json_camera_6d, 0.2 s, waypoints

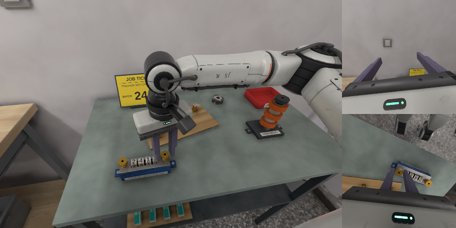R -18 118 442, 0 75 66, -92 26 -30, 33. L -386 -149 151, -2 -61 79, 97 -19 -12, 128. Base. Head -20 41. Camera 450, 0 -75 -66
{"right": {"position": [-0.018, 0.118, 0.442], "rotation": [0.402, 0.607, -0.685, -0.915, 0.264, -0.304], "gripper": 0.033}, "left": {"position": [-0.386, -0.149, 0.151], "rotation": [-0.226, -0.771, -0.596, 0.974, -0.191, -0.122], "gripper": 0.128}, "base": [0.000, 0.000, 0.000], "head": [-0.348, 0.723]}

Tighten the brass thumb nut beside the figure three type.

{"right": {"position": [-0.018, 0.119, 0.442], "rotation": [0.757, 0.438, -0.484, -0.653, 0.503, -0.566], "gripper": 0.033}, "left": {"position": [-0.386, -0.149, 0.151], "rotation": [-0.226, -0.771, -0.596, 0.974, -0.191, -0.123], "gripper": 0.128}, "base": [0.000, 0.000, 0.000], "head": [-0.347, 0.723]}
